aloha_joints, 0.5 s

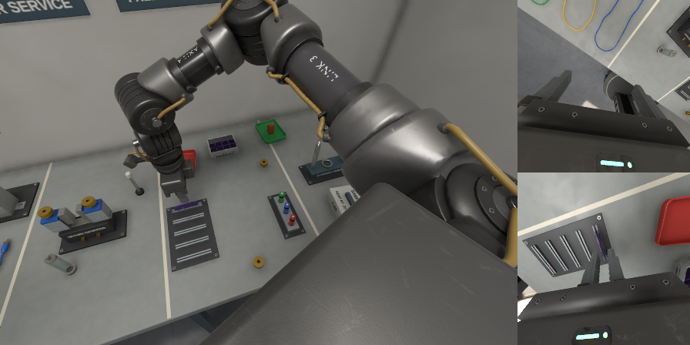R joints 104 14 -119 101 -63 8 -69, 513 -126 66, 1 0 -100, 90 -43 1, 16. L joints -40 135 41 112 -69 27 147, 471 388 243, 0 0 -100, 0 -100 0, 110. Torso joints 692. Base. Head -40 50. Camera 109 -49 583, 49 -41 -76, -64 -77 0
[-0.689, 2.355, 0.715, 1.949, -1.208, 0.479, 2.560, 1.00, 1.809, 0.248, -2.072, 1.755, -1.099, 0.145, -1.207, 0.14, 0.692, 0.000, 0.000, 0.000, -0.698, 0.871]

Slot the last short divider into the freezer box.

[-0.689, 2.354, 0.715, 1.949, -1.208, 0.480, 2.559, 1.00, 1.765, 0.222, -2.102, 1.735, -1.062, 0.105, -1.271, 0.14, 0.691, 0.000, 0.000, 0.000, -0.697, 0.871]
